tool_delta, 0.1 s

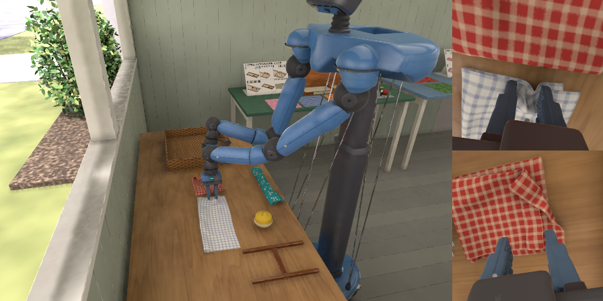R -103 838 1394, -12 99 -12, -22 9 97, 40. L -82 914 1221, 2 99 -13, 99 0 17, 26. Base. Camera 929, -1 48 88, 100 2 0

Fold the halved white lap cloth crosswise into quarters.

R500500500 L499501503499499500497 B500500500
